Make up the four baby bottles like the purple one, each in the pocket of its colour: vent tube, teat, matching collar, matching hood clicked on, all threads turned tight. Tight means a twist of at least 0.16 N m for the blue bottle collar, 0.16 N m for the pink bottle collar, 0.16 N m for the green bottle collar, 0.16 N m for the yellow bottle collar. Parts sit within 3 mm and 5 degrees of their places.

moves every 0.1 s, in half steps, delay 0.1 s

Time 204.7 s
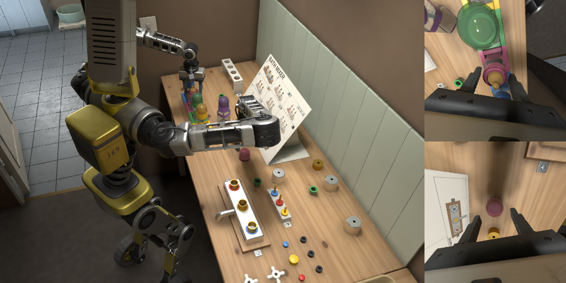C544 R524751504500600500418500443064e531669437 L468741583500600500400500497059e399666587

L500500500500388500500e503486495
L500500500500388500500
L500500500500412500486
L500500500500458500500
hold
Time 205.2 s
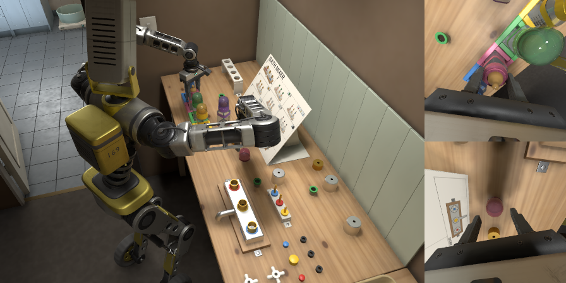C544 R524751504500600500418500443064e531669437 L468741583500600500434500425049e400664586

L500498500500500500500
L500500500500524500495
L500500500500570500500e498506502
L500500500500602500500
L500500500500612500500e496508503
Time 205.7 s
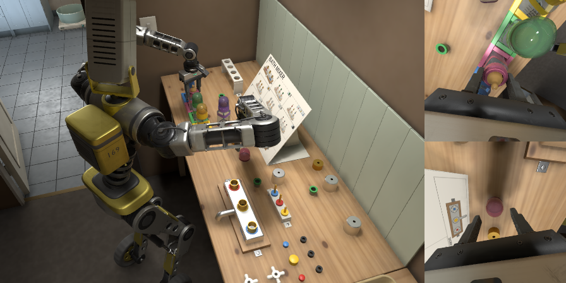C544 R524751504500600500418500443064e531669437 L468741583500600500408500461049e399665587

L500502500500614500500
L500500500500614500500
L500500500500612500500e497514505
L500500500500612500500
L500502500500614500500e500508502
